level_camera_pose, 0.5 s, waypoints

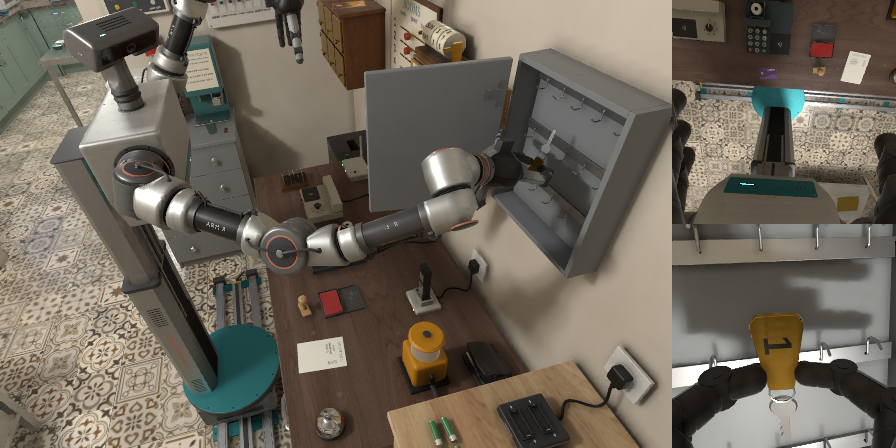R 368 474 704, 88 25 40, -41 0 91, 17, tips 0 -20 129, 23 103 129, 0 14 131, -23 103 128. L -133 319 1077, 0 100 0, 23 0 -97, 126, tips 0 76 145, 23 -74 147, 0 -74 147, -23 -74 147. Base. Camera 1861, -5 65 76, 100 8 0
R592619426588525540459500591017t500500500i500500500m500500500r500500500 L467580519500600500523500403126t500500500i500500500m500500500r500500500 B500500500

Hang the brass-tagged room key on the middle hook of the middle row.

R598620427588525540459500591003t500519487m500470477
